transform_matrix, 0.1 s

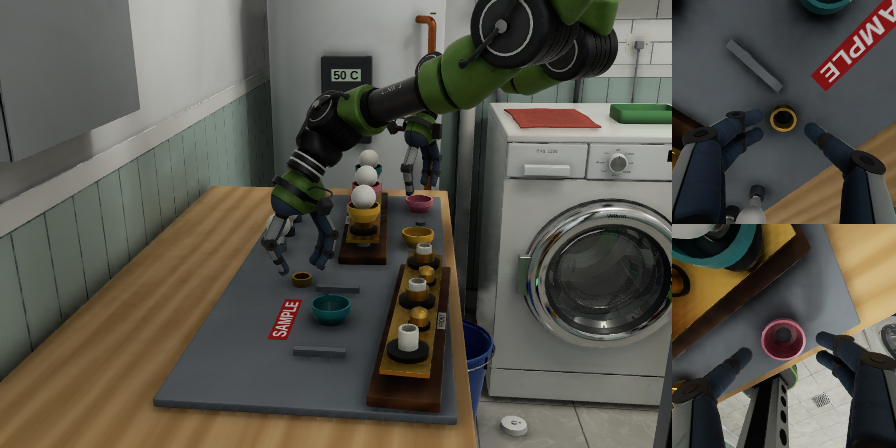R 375 -438 73, 0 0 -100, -45 -89 0, 70, tips 0 -44 145, 12 43 147, -12 43 147. L 564 -30 51, 0 0 -100, 79 61 0, 44, tips 0 31 145, 12 -30 146, -12 -30 146. Base. Camera 373 971 470, 12 -94 -33, -99 -13 -1
right matrix: 0.893 -0.450 0.000 0.375 -0.450 -0.893 0.002 -0.438 -0.001 -0.002 -1.000 0.073; gripper: 0.070; thumb: 0.000 -0.044 0.145; index: 0.012 0.043 0.147; middle: -0.012 0.043 0.147
left matrix: -0.608 0.794 0.000 0.564 0.794 0.608 0.000 -0.030 0.000 0.000 -1.000 0.051; gripper: 0.044; thumb: 0.000 0.031 0.145; index: 0.012 -0.030 0.146; middle: -0.012 -0.030 0.146
base: 0.000 0.000 0.000

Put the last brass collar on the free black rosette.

right matrix: 0.893 -0.450 0.000 0.376 -0.450 -0.893 0.002 -0.438 -0.001 -0.001 -1.000 0.073; gripper: 0.071; thumb: 0.000 -0.045 0.145; middle: -0.012 0.044 0.147
left matrix: -0.608 0.794 0.000 0.564 0.794 0.608 -0.002 -0.030 -0.001 -0.001 -1.000 0.033
